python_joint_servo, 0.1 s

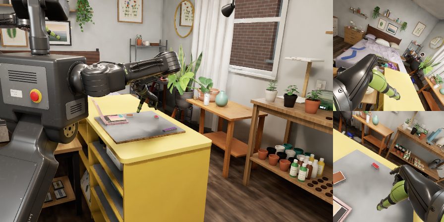R joints 103 37 -120 100 -127 65 -60, 582 -194 103, 16 18 -97, 79 -62 1, 71, tips 15 -11 123, 15 105 124, 6 44 74, -10 40 66, -21 39 60. L joints 5 119 37 137 68 -77 150, 423 284 486, 84 -30 -45, -40 -91 -12, 96, tips 15 12 123, 21 -106 124, 4 -106 125, -13 -107 122, -28 -104 102. Torso joints 393. Base. Camera -744 -720 511, 92 28 -28, 31 -95 4
right.servo_j([1.799, 0.646, -2.094, 1.738, -2.212, 1.140, -1.049])
right.gripper.move(0.071)
right.move_thumb(0.015, -0.011, 0.123)
right.move_index(0.015, 0.105, 0.124)
right.move_middle(0.006, 0.044, 0.074)
right.move_ring(-0.010, 0.040, 0.066)
right.move_little(-0.021, 0.039, 0.060)
left.servo_j([0.085, 2.084, 0.651, 2.384, 1.185, -1.345, 2.621])
left.gripper.move(0.096)
left.move_thumb(0.015, 0.012, 0.123)
left.move_index(0.021, -0.106, 0.124)
left.move_middle(0.004, -0.106, 0.125)
left.move_ring(-0.013, -0.107, 0.122)
left.move_little(-0.028, -0.104, 0.102)
torso.move(0.393)
base.move(0.000, 0.000, 0.000)

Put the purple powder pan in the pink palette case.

right.servo_j([1.832, 0.750, -2.137, 1.762, -2.187, 1.120, -1.191])
right.move_middle(0.006, 0.043, 0.073)
right.move_ring(-0.010, 0.040, 0.065)
right.move_little(-0.021, 0.040, 0.059)
left.servo_j([0.084, 2.084, 0.651, 2.385, 1.184, -1.345, 2.623])
